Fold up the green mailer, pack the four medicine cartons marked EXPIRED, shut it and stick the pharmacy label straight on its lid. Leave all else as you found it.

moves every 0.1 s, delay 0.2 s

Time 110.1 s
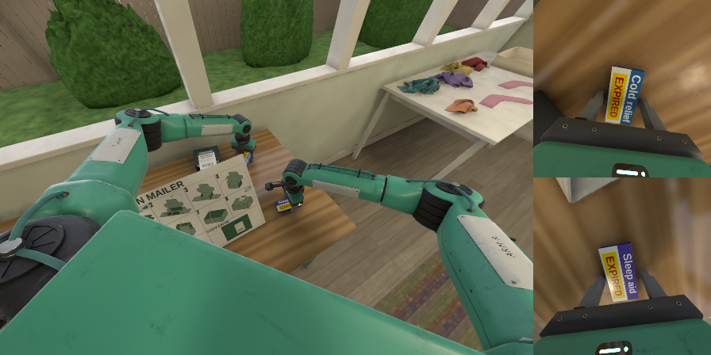C552 R525670344500600501469499595067e600589297 L471671409499600500596501472065e412577348

R500499499500500500497 L501499499500500500497
L500499499500500500497
R500499499500500500497 L500498498500500500497
L500498498500500500497
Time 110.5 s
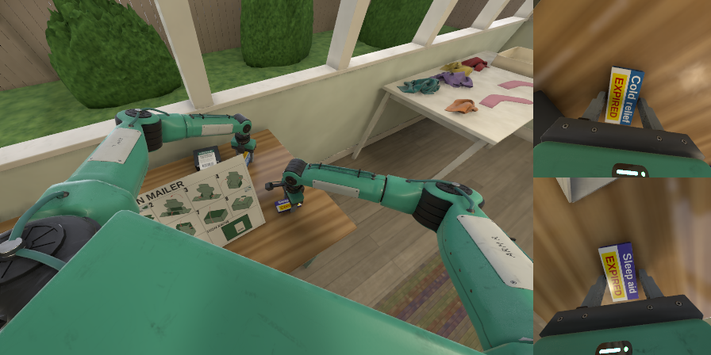C552 R525670344500600500469500595061e600589297 L471671409499600499596500472059e412577348

R501499498500500500497 L501498499501500500497
L501499499501500500497
R501499499500500500497 L500499499500500500497
L500499499500500500497
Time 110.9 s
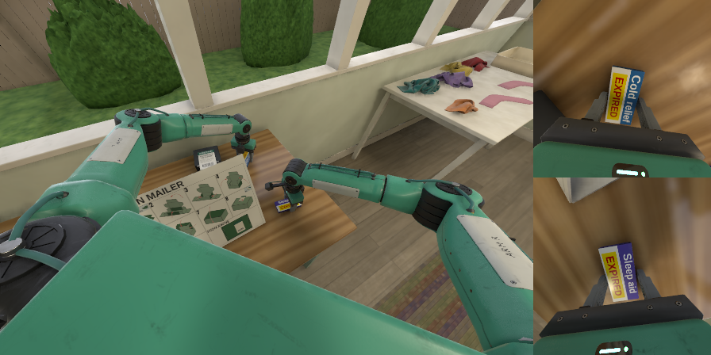C552 R525670344500600500469500595055e600589297 L471671409499600500596501472053e412577348

R500499499500500500497 L500499499500500500497
L500499498500500500497
R500499499500500500497
L501499498500500500497
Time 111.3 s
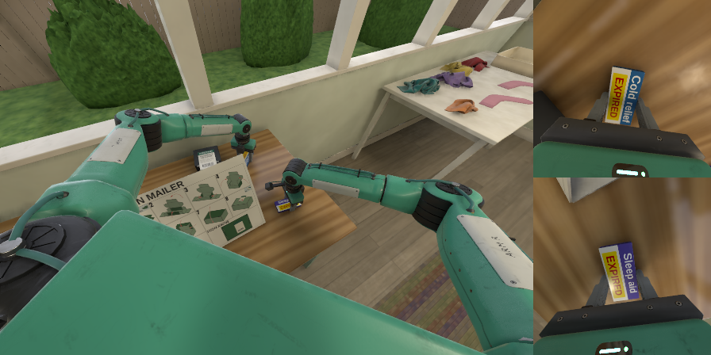C552 R525670344500600500469500595050e600589297 L471671409500600500596500472049e412577348

R500496499501500500497 L501495499
R501478499501501500500 L500475499500500500497
R503459498500503501500e509479503 L499453498e490477502
R507456494500509500500 L496440496e484470499
R511465489500516500500 L492437493500501500500e482472497
